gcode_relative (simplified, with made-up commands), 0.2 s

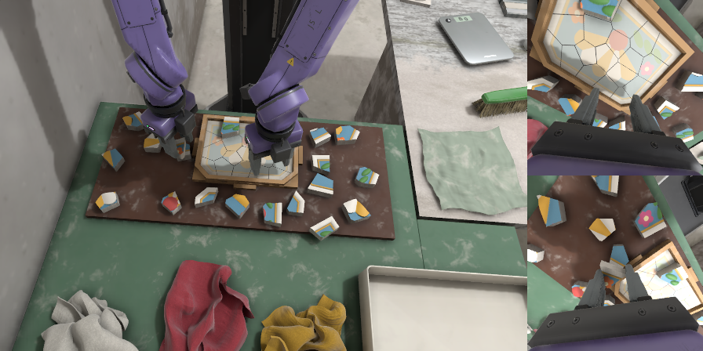R 459 -137 78, 0 0 -100, -87 49 0, 37. L 482 53 65, 0 0 -100, -42 91 0, 56. Camera 859 32 704, -48 1 -88, -6 100 5

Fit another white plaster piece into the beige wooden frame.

T1 G91 G1 X-20.8 Y19.4 Z0.8 A0.0 B0.1 C23.1 S28.2
T2 G91 G1 X25.5 Y23.3 Z0.0 A-0.1 B0.3 C22.2 S55.5
